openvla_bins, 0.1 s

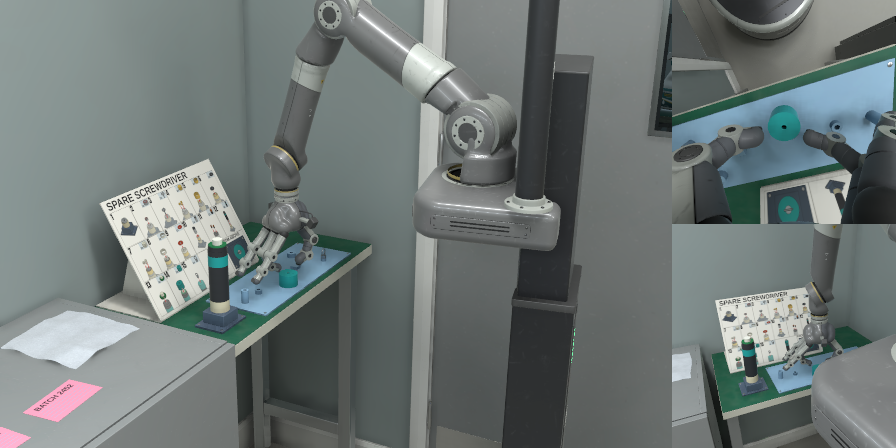R -118 105 2226, 0 94 34, -74 23 -63, 48, tips 0 -37 158, 30 123 159, 0 34 160, -30 124 157. Base. Camera 899, 0 -94 -34

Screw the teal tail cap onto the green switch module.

128 132 129 128 128 128 79 128 128 128 128 128 128 128 128 128 128 128 128 128 128 128
